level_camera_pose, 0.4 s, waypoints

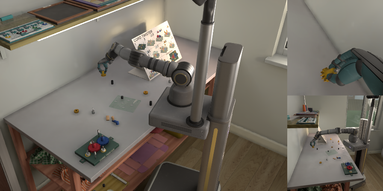R -264 1029 1778, 0 100 0, -92 0 39, 11, tips 13 28 104, 20 50 105, 6 52 105. Base. Camera 1110, 0 57 82, 100 0 0
R434757695500600500408500539011t500500500i500500500m500500500 B500500500

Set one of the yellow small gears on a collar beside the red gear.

R434755653501600500402501520000t501510497i499494498m500495498
